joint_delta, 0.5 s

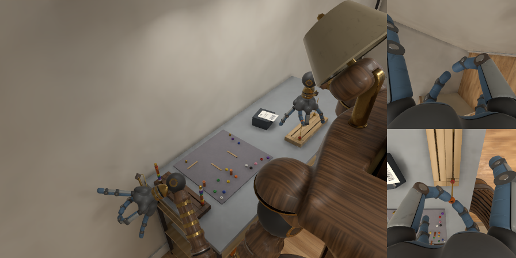R joints 104 78 -93 122 78 -94 -116, 422 -584 1006, 0 0 -100, -70 72 1, 12, tips 0 -16 162, 116 0 177, 0 16 162, -118 0 176. L joints 68 22 -75 123 -43 -97 127, 646 508 1066, 43 83 -36, 79 -54 -28, 12, tips 0 16 163, 144 0 159, 0 -16 163, -143 0 160. Torso joints 392. Base. Camera -98 653 2023, 60 -49 -63, -69 -72 -10

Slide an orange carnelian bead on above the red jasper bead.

R510460426478425548486488t500504497m500494496r500500500 L500500500501500499500500t500500500i502500498m500500499r496500496 B500500500
